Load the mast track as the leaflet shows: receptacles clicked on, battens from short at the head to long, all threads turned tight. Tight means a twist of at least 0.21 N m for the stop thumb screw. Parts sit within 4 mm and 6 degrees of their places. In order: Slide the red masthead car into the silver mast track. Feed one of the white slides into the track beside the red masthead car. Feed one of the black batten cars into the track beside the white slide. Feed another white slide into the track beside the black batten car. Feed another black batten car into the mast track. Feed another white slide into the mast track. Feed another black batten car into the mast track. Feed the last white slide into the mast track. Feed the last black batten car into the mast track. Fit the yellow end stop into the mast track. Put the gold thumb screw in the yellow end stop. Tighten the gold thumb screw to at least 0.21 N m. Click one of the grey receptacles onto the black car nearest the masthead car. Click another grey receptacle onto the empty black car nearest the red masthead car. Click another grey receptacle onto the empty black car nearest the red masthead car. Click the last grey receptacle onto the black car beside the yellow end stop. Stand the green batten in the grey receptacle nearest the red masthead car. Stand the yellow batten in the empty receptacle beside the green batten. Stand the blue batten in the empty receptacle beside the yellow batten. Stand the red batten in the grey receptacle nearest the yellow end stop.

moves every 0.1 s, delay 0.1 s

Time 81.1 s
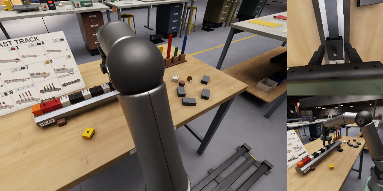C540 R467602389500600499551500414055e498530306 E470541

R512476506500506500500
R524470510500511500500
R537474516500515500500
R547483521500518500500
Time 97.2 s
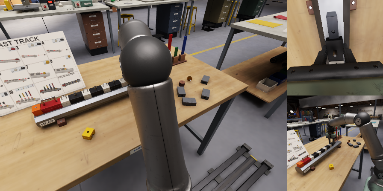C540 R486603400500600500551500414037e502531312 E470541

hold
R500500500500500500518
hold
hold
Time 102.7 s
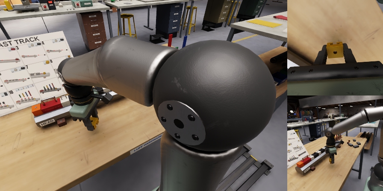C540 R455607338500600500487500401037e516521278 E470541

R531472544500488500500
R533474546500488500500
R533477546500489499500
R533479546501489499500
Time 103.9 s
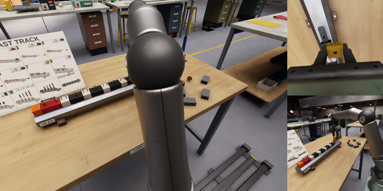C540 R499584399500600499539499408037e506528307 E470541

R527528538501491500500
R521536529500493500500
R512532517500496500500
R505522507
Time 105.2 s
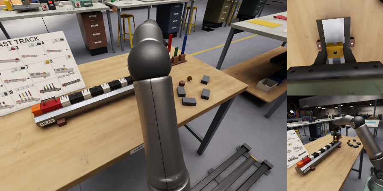C540 R509603414501600501551500414037e505537324 E470541

R478500487
R476501486
R479501488
R485501491
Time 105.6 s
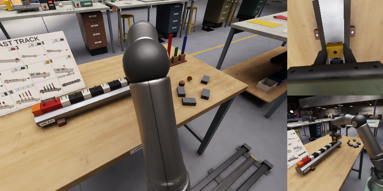C540 R500603409501600501551500414037e503535319 E470541

R491501495
hold
hold
hold
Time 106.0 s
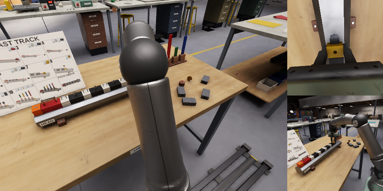C540 R496603407501600501551500414037e502534317 E470541

R500501500500500500518
hold
hold
hold
R501497500
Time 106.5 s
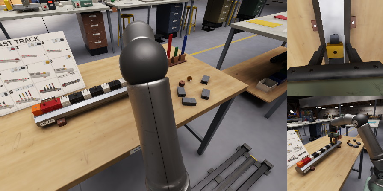C540 R496603406501600500552500414055e502534317 E470541

R501493500
R501487500
R500481500
R500479500
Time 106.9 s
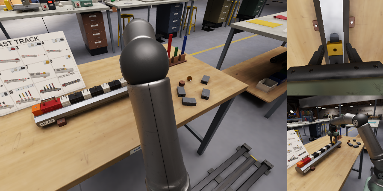C540 R496598406501600501552500414055e502533316 E470541

R500483500
R500490500
R500496500
hold
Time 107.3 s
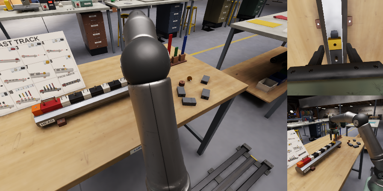C540 R496593406501600501551500414055e502533316 E470541

hold
R500500500
B500494500
B501484500
B501472500
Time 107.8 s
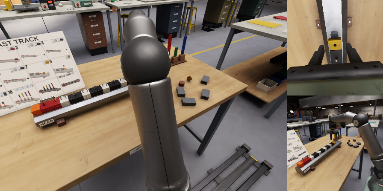C540 R496592406501600501551500414055e503533316 E470541

B500462499
B501453499
B502446499
B501440499
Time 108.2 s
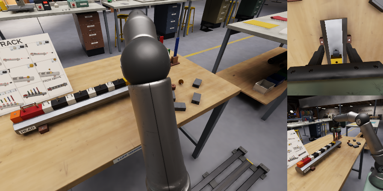C540 R496593406501600501551500414055e500533314 E470541

B501437499
B502435499
B502435499
B502438499
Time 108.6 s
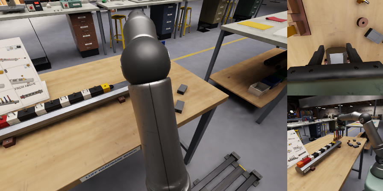C540 R496593406501600501551500414055e499533314 E470541

B502443499
B501449499
B501457500
B501466500
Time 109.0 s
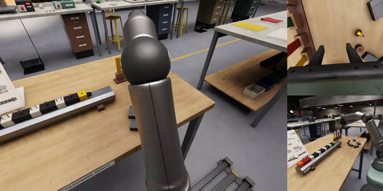C540 R496593406500600501551500414055e500533315 E470541

B501476500
B501488499
hold
hold
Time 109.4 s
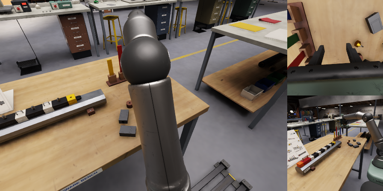C540 R496593406501600500552500414055e502533316 E470541

hold
hold
hold
E509500
E531500
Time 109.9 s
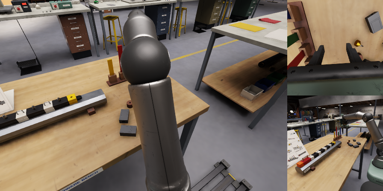C540 R496593406501600501551500414055e502533316 E470541

E558500
E574500
E568500
E544500
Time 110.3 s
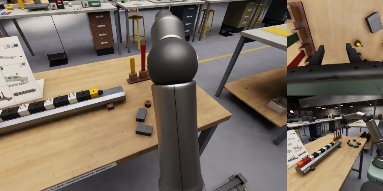C540 R530593404501600500534500406055e519533314 E482541

hold
hold
hold
hold
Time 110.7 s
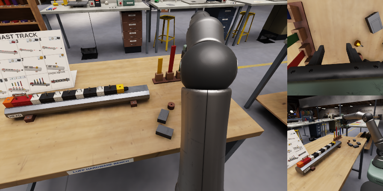C540 R556593398501600500519500402055e531533310 E490541

hold
hold
R499499498499496502494
R498497495498491505500
R496498489497484510500
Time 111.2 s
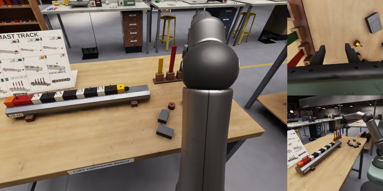C540 R556592397497600499525499403049e533533310 E490541

R494500484495477514500
R494503479492473515500
R494507476490472515500
R494510473488471515500
